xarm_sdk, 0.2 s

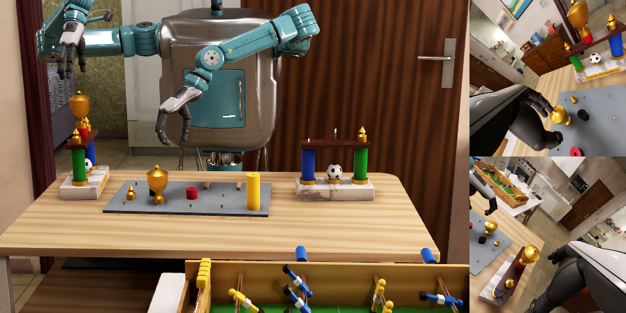R 462 -329 317, 0 0 -100, 100 0 0, 96, tips 15 -12 123, 21 106 124, 4 106 125. L 593 -6 170, -1 0 -100, -75 66 1, 40, tips 15 -20 124, 23 -74 125, 6 -75 125. Base. Camera 2275 473 617, -94 -18 -27, -19 98 -1
right.set_servo_cartesian([462.2, -328.7, 316.8, 180.0, 0.1, 90.0])
right.set_gripper_position(850)
right.move_thumb(15.0, -12.0, 123.1)
right.move_index(21.2, 105.6, 124.3)
right.move_middle(4.0, 106.3, 125.3)
left.set_servo_cartesian([592.8, -6.5, 169.6, 179.3, -0.3, -131.5])
left.set_gripper_position(352)
left.move_thumb(15.4, -19.7, 124.0)
left.move_index(23.5, -74.3, 125.5)
left.move_middle(6.2, -74.6, 125.2)
base.move(0.0, 0.0, 0.0)

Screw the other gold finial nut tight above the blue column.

right.set_servo_cartesian([462.1, -328.7, 316.7, 180.0, 0.0, 90.0])
left.set_servo_cartesian([607.5, -65.6, 141.6, 179.7, 0.0, -128.0])
left.set_gripper_position(354)
left.move_thumb(15.5, -19.4, 124.0)
left.move_middle(6.2, -74.7, 125.1)
